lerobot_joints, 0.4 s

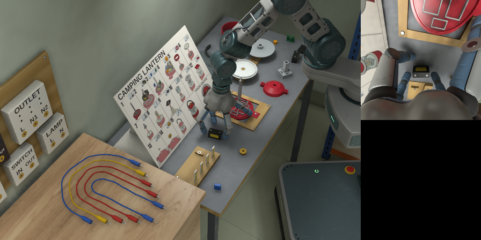R joints 27 -42 29 116 -6 31 -94, 558 53 24, 4 10 -99, -39 92 8, 65, tips 0 -30 157, 125 0 137, 0 54 158, -53 0 157. Torso joints 575. Base. Camera 673 1286 1370, 1 -68 -73, -100 2 -3
{"j1.pos": 26.6, "j2.pos": -41.7, "j3.pos": 29.4, "j4.pos": 115.7, "j5.pos": -6.1, "j6.pos": 31.0, "j7.pos": -94.3, "grip.pos": 41, "thumb_x.pos": 0.0, "thumb_y.pos": -30.3, "thumb_z.pos": 157.4, "index_x.pos": 125.2, "index_y.pos": 0.0, "index_z.pos": 136.6, "middle_x.pos": 0.0, "middle_y.pos": 53.9, "middle_z.pos": 157.6, "ring_x.pos": -53.4, "ring_y.pos": 0.0, "ring_z.pos": 157.3, "t1.pos": 575.5, "forward.pos": 0.0, "left.pos": 0.0, "turn_left.pos": 0.0}

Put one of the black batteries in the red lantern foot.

{"j1.pos": 26.6, "j2.pos": -41.8, "j3.pos": 29.3, "j4.pos": 115.7, "j5.pos": -6.1, "j6.pos": 31.0, "j7.pos": -94.3, "grip.pos": 36, "thumb_x.pos": 0.0, "thumb_y.pos": -30.2, "thumb_z.pos": 157.7, "index_x.pos": 125.4, "index_y.pos": 0.0, "index_z.pos": 136.4, "middle_x.pos": 0.0, "middle_y.pos": 44.4, "middle_z.pos": 157.6, "ring_x.pos": -45.6, "ring_y.pos": 0.0, "ring_z.pos": 157.3, "t1.pos": 575.5, "forward.pos": 0.2, "left.pos": 0.0, "turn_left.pos": 0.0}
